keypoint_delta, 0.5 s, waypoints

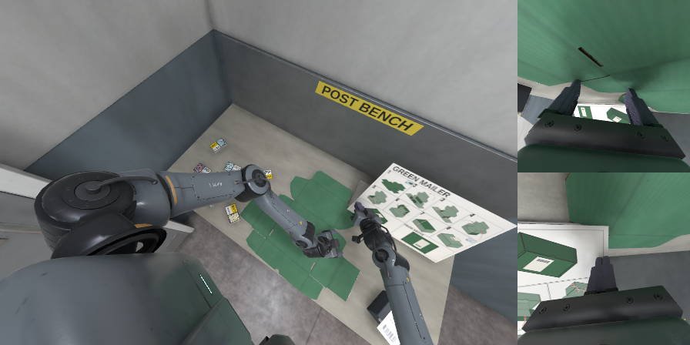R 461 791 180, 18 64 75, -97 0 24, 0. L 354 848 24, 69 71 10, -14 0 99, 79. Base. Camera 869, 0 92 40, 100 0 0

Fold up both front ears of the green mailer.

R533399547505500500495500502 L485521498496506501493505492 B500500500
